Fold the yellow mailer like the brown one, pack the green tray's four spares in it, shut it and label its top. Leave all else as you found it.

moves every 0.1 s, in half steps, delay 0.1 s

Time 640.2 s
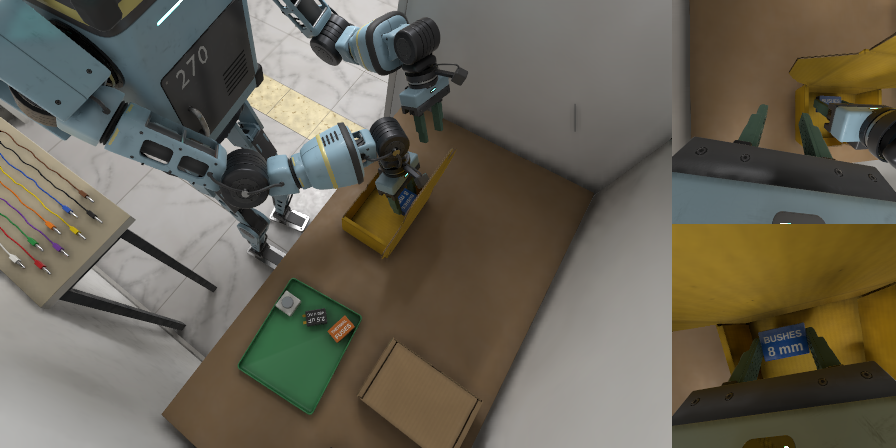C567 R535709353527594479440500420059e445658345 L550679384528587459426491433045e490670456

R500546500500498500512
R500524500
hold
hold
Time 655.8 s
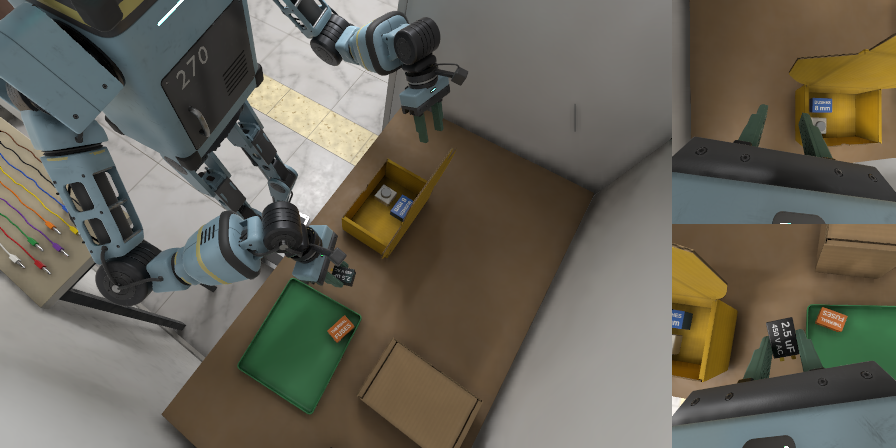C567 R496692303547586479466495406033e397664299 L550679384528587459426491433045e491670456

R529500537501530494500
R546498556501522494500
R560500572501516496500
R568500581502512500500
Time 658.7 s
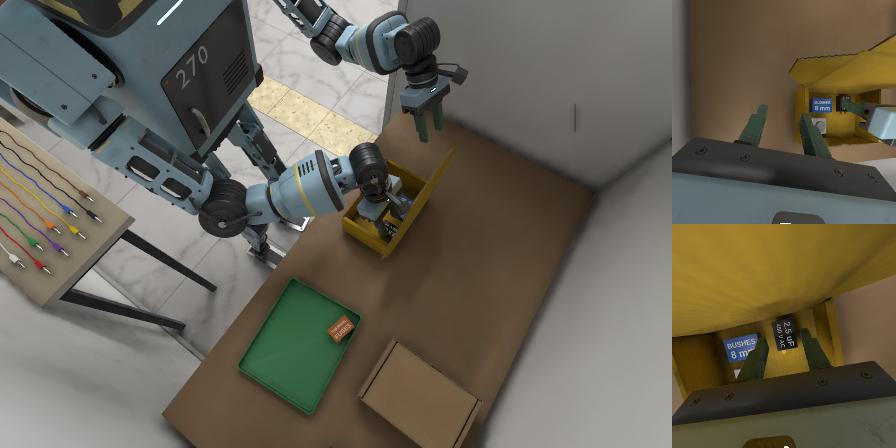C567 R524701337529593479440500420045e434664328 L550679384528587458426491433045e490670456

R470446459483500479500
R450470442483502479500
R436486429488502484511
R431496423495502491500
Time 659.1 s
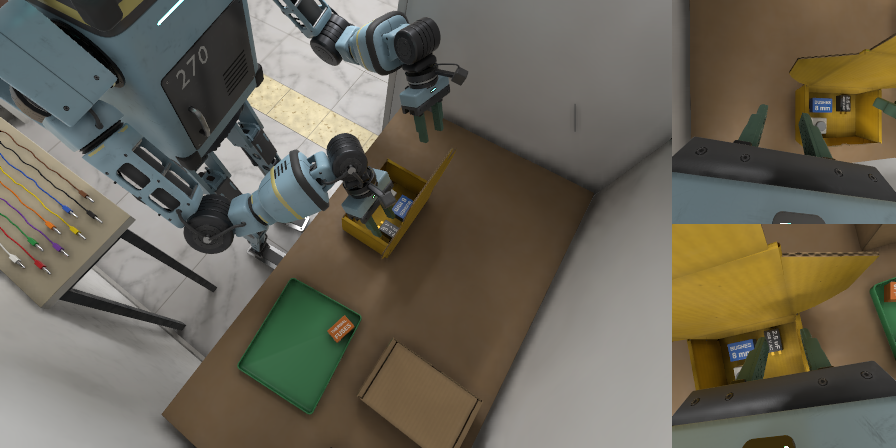C567 R516691327542585469440500420047e421668318 L550679384528587458426491433045e490670456

R434498417498504498514e426504442
R436502417500504500500e430496445
R440502418502506500500e433492451
R461502421507514505500
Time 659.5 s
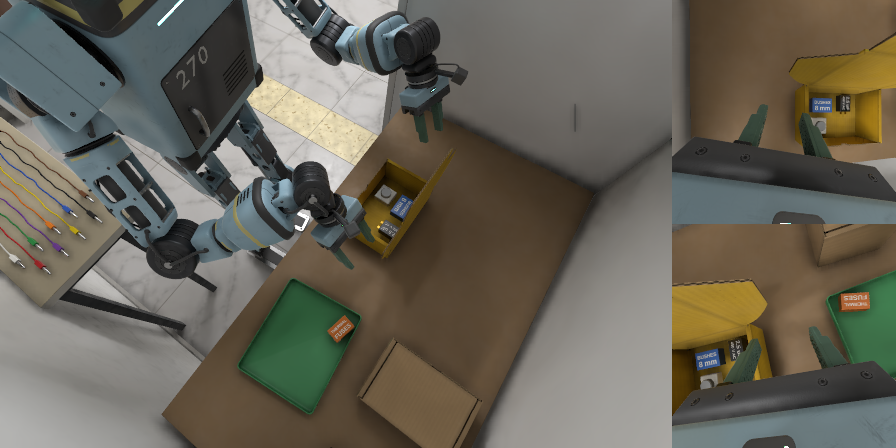C567 R502691310543584467438501422068e406668307 L550679384528587458426491433045e491670456

R482504422512522512500
R488508417514524514500
R481512410514520514500
R477518412512514514500
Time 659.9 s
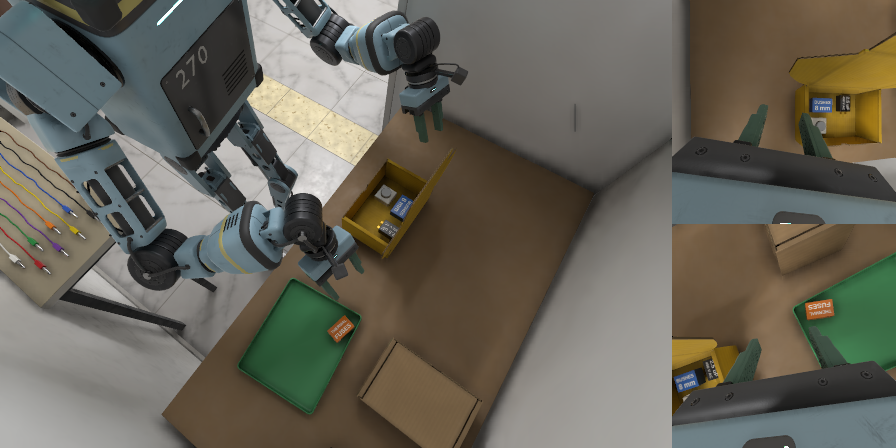C567 R497692292532590469427502432068e406665302 L550679384528587458426491433045e490670456

R476528421510510514500
R482552445507506509500
R489568468
R492550487500502502500
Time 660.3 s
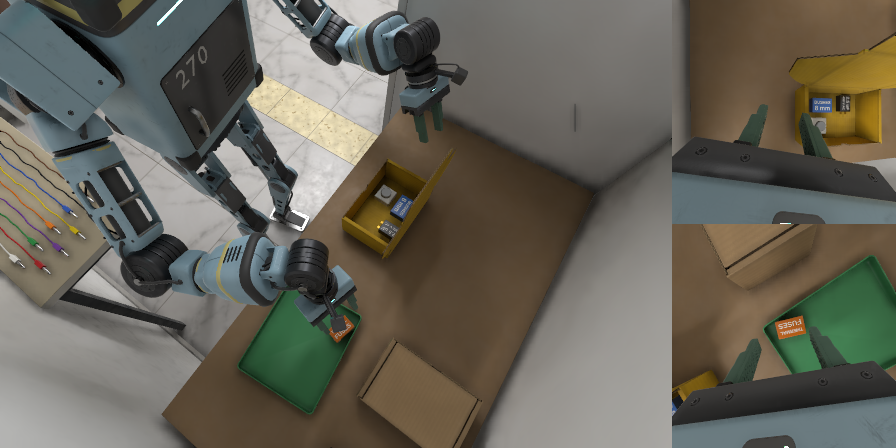C567 R493701278522594474423501437068e405663301 L550679384528587459426491433045e490670456

hold
R502498500500500500500
hold
R500504500500498500500
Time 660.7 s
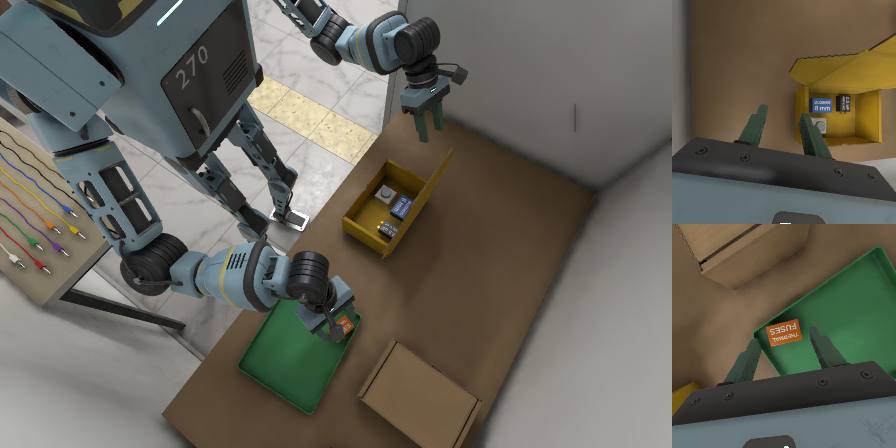C567 R492705277521594474422500437068e405664301 L550679384528587458426491433045e491670456

R503522496500496500500
R505542491500494500500
R505550493500494500500
R502546498
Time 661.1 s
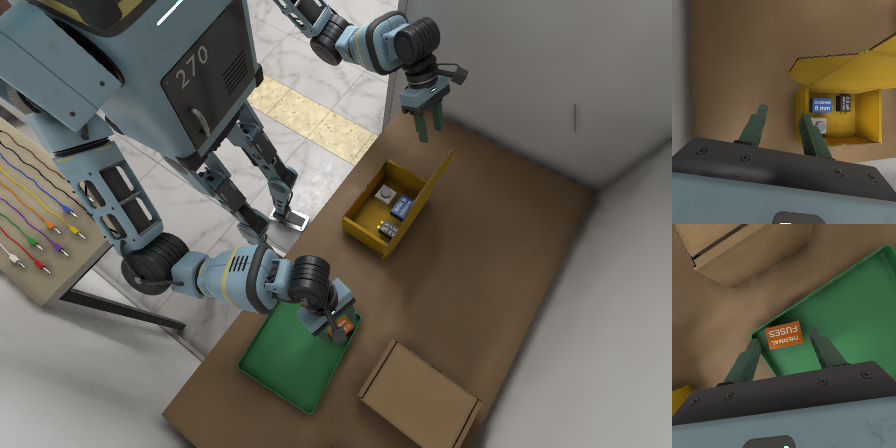C567 R493710275522594474424500434068e405665302 L550679384528587459426491433045e490670456

R500528500
hold
hold
R498500500500500500497
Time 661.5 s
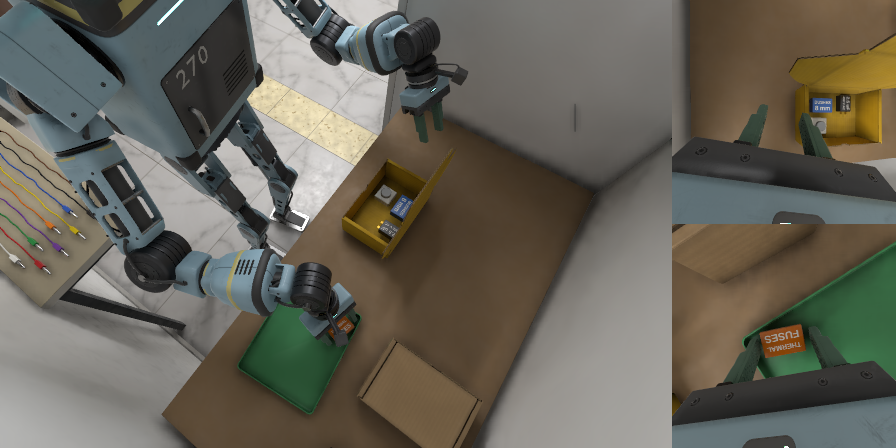C567 R493715275523594475425500434068e405666303 L550679384528587458426491433045e491670456

R498500500500500500496
R500500500500500500497
hold
R500500500500500500497
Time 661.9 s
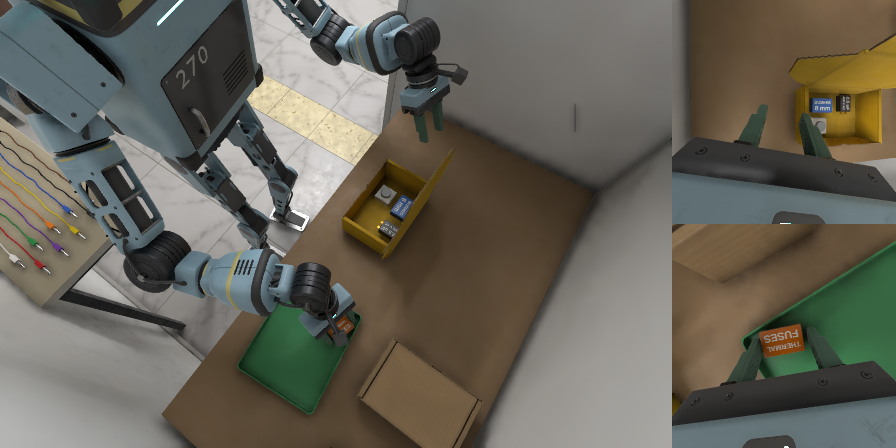C567 R493715275523594474425500434062e405666303 L550679384528587458426491433045e490670456

hold
R500500500500500500497
hold
R500500500500500500497
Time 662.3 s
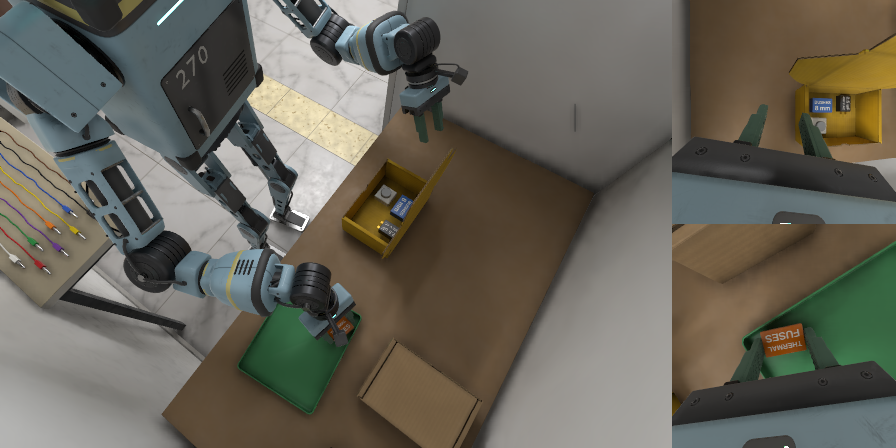C567 R493715275523594474425500434056e405666303 L550679384528587458426491433045e490670456

hold
hold
hold
R500464500
R502426502
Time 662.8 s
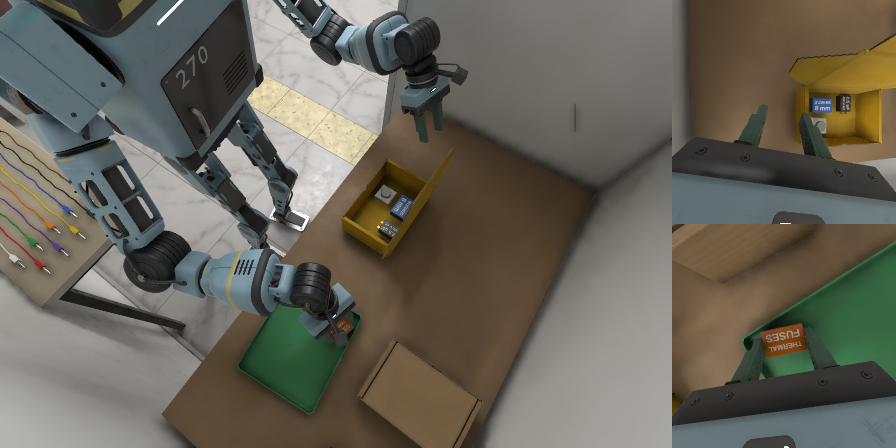C567 R493715275522594475425500434054e404665302 L550679384528587458426491433045e490670456

R504402511498500498500e504476476
R508404528497498495500
R514430553493496493500
R522460580492492489500
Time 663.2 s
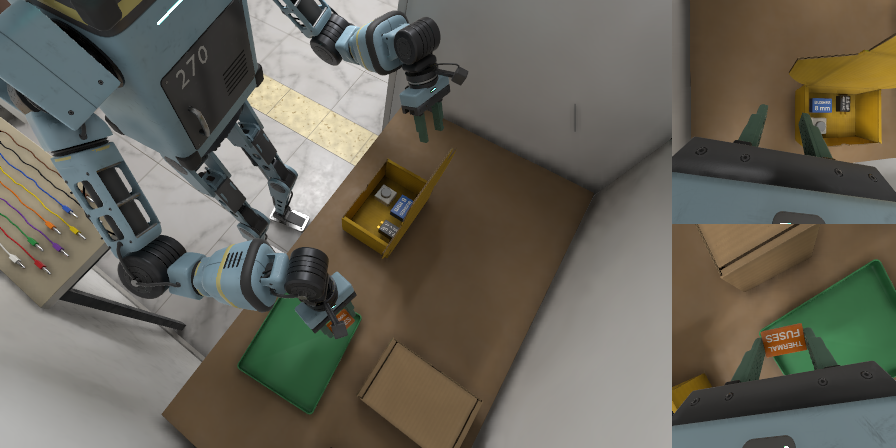C567 R494695279525593473426501433054e405662300 L550679384528587458426491433045e490670456

R522482596488486486500
R519488598486484486500
R517494598488482486500
R518496596488480488500
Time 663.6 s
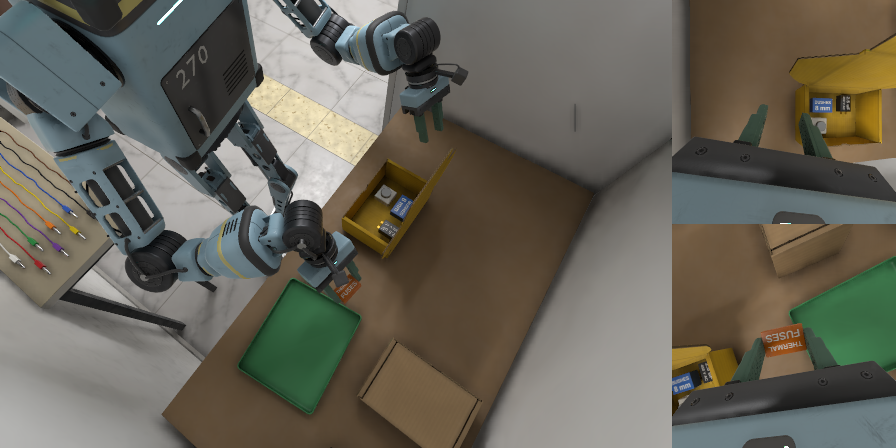C567 R498691299537587468433501426054e405667305 L550679384528587459426491433045e490670456

R525500599493486495500
R537500601498494500500
R543500600500496502500e561506550
R541502601501496504500e561502552
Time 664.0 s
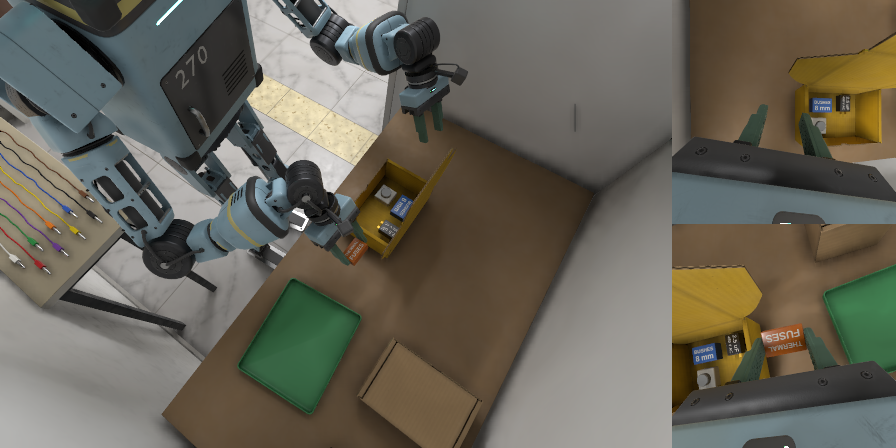C567 R505690321543584467439500420054e414670315 L550679384528587459426491433045e490670456

R537506599507498507500e562500558
R532512596510498514500e561496562
R526522581515498521500e556490557
R521528562520500525500e549486548
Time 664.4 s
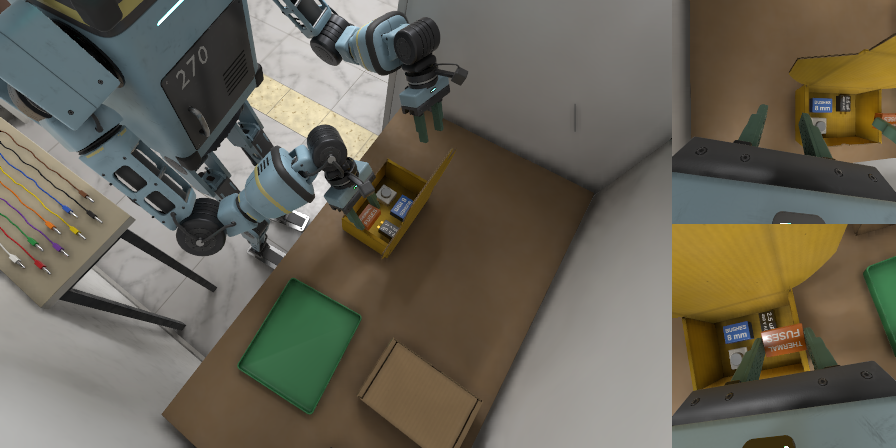C567 R512693341537589473441500419054e427669328 L550679384528587459426491433045e491670456

R511520532513500518500
R502510510505500507500
hold
hold
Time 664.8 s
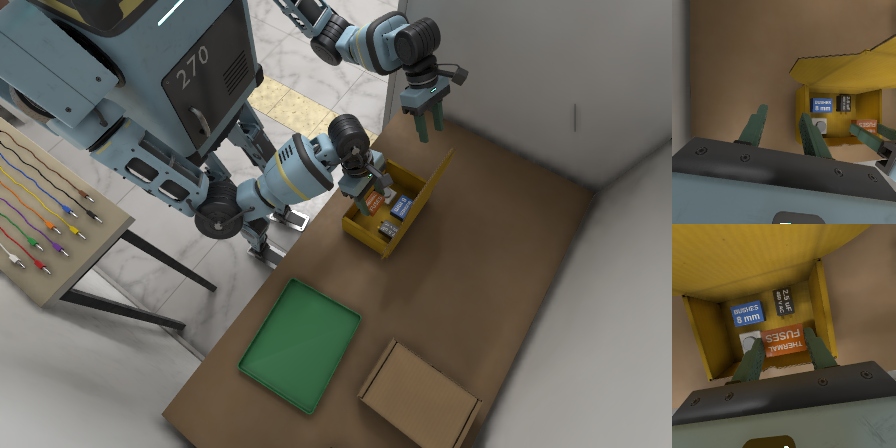C567 R514696347527594480441500419054e431668331 L550679384528587459426491433045e491670456

hold
R500500500
R500514498
R498540498
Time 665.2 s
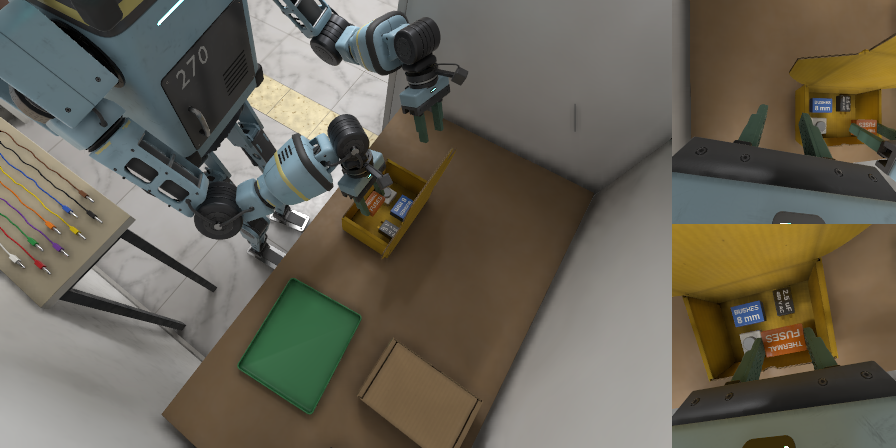C567 R514697347528594480441500419054e430668331 L550679384528587458426491433045e491670456

R498564498
R500574500
R500566500
R500552500
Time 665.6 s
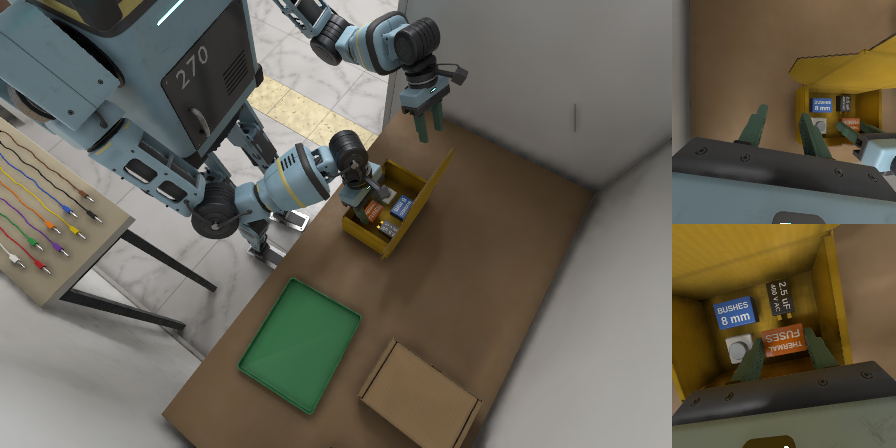C567 R514711347527594480441500419054e427671333 L550679384528587459426491433045e491670456

R500532500500500500512
R500514500
R500504500
hold
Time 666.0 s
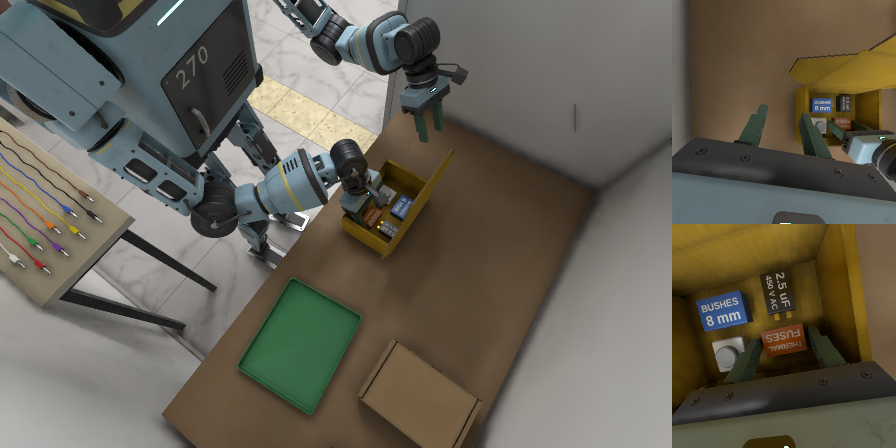C567 R514716347527594480441500419066e426672334 L550679384528587458426491433045e491670456

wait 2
R500464500 L501494496502512500500
R500428500 L500488490502522498500
R500406498500498500500 L500486488502526498500
R497406495500496500497e519478479 L498490490504526499500
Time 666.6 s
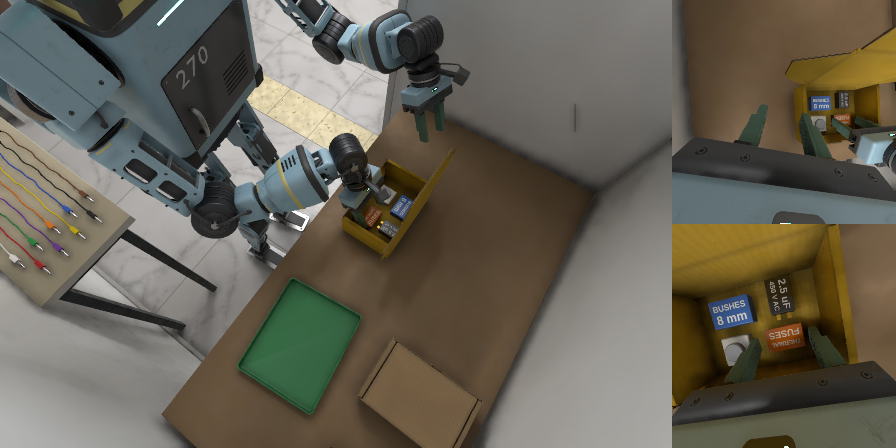C567 R514706347528594480441500419066e428670332 L550678383524587457420493441045e493668456

R491416476500484498500 L500486490504528499500
R482432457500470498497 L500486490502528500500
R478442446502464500500 L498486488502526500500
R478442446502462500497 L498486488502526498500
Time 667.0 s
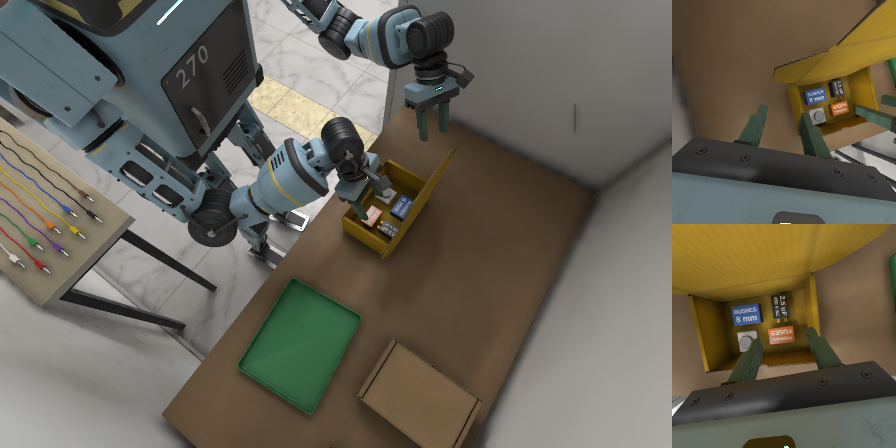C567 R511689341531594485454501411061e427666322 L550675381515588455409494458045e498664455

R478440446500462498500 L500486490502526498500
R480442448500464498497 L499486492502526500500
R487450455500464498500 L498486490502528500500
R493460465502464498497 L500486490502528498500
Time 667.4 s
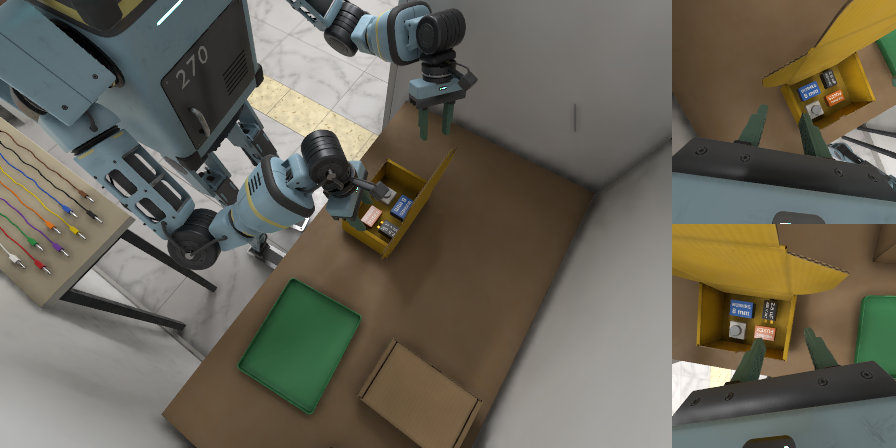C567 R507676330535593495480502402055e423661310 L549672378507589454403495477045e502660453

R500470474502464498500 L500488490504526499500
R505478479500464500497 L500486490504526499500
R509482483500462500500 L498486490502526500500
R509480483502462498497 L500486490502526500500
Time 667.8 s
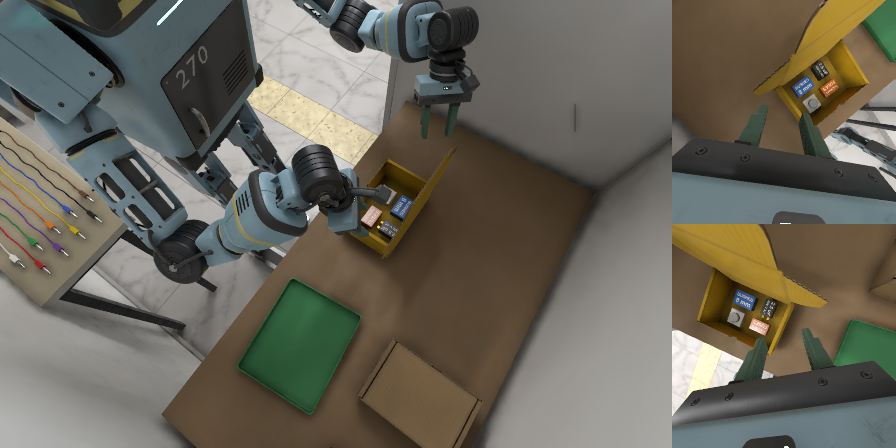C567 R507670324536593505508503400049e422657304 L549669376498590456400496496045e505654451

R509482483502464498500 L499488492502528498500
R509482483500464498500 L502486490502528498500
R513486480500464498500 L512494486502526498500
R520492477500464498500 L525502480502526500500
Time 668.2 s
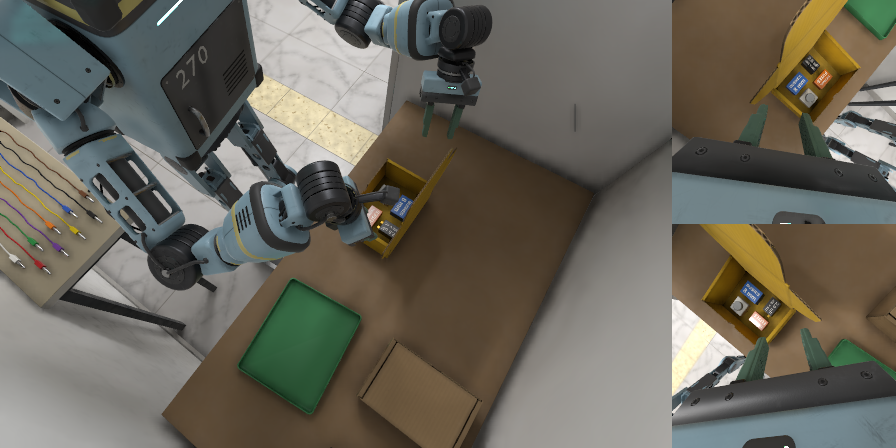C567 R509666321535592516535503406046e424652300 L550666374490590459401497517045e509648447

R528502474502464498500 L532508479502526500500
R533506473502462498500 L534506479502526498500
R535508471500462498500 L534506479502526498500
R533506473500466498500 L531504481502524498500
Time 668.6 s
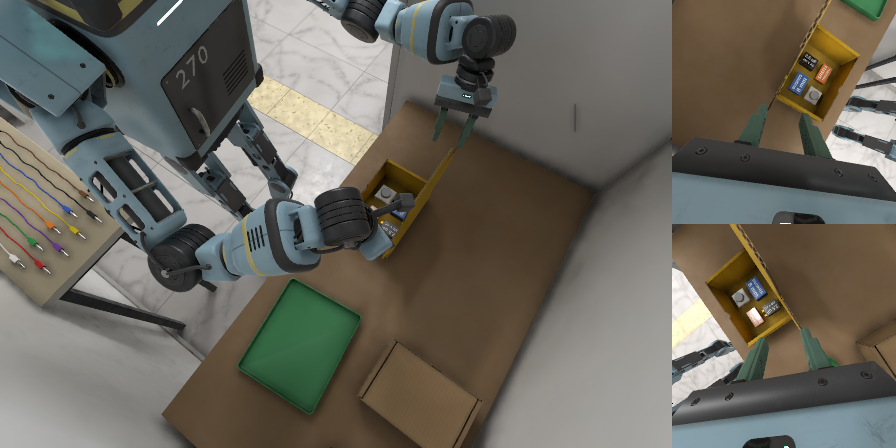C567 R515667315530592527559504420046e429646299 L556668369482591463407496536045e512637439

R521504483500478498500 L518504489502516498500
hold
hold
L500500500
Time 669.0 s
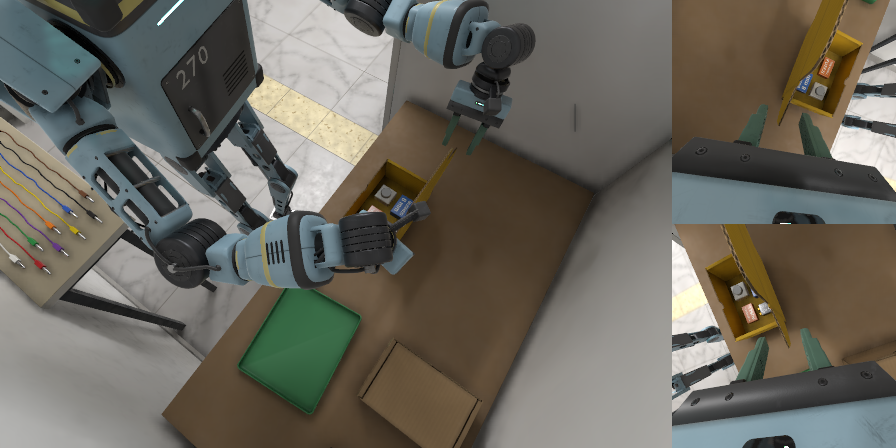C567 R519667312526591531570504428046e432643300 L560668367479592466411496545045e513631435

hold
hold
hold
hold
